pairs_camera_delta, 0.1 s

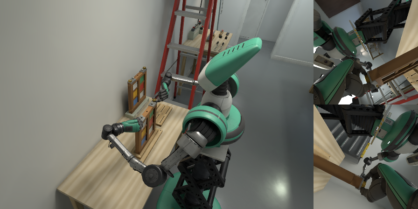R -8 -34 1370, -78 52 -33, 60 52 -61, 9, tips 15 30 124, 15 64 125, 7 45 63, -10 43 56, -22 42 51. L -112 99 1192, 22 -39 89, -97 -20 16, 9, tips 15 -31 124, 15 -65 125, 6 -45 63, -10 -43 56, -22 -41 51. Base. Camera 1158, 5 -78 -62

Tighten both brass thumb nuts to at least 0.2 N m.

R: position x=-2 y=+1 z=-1 rotation rx=+0.1 ry=+0.1 rz=+0.1 grip=+1 thumb thumb_x=+0 thumb_y=+0 thumb_z=+0 index index_x=+0 index_y=+2 index_z=+0 middle middle_x=+0 middle_y=+0 middle_z=+0 ring ring_x=+0 ring_y=+0 ring_z=+0 little little_x=+1 little_y=-1 little_z=+1 | L: position x=-1 y=+2 z=-2 rotation rx=+0.0 ry=-0.2 rz=-0.2 grip=+1 thumb thumb_x=+0 thumb_y=-1 thumb_z=+0 index index_x=+0 index_y=-2 index_z=+0 middle middle_x=+0 middle_y=+0 middle_z=+0 ring ring_x=+0 ring_y=+0 ring_z=+0 little little_x=+1 little_y=+1 little_z=+1 | base forward=+0 left=+0 turn_left=+0.0
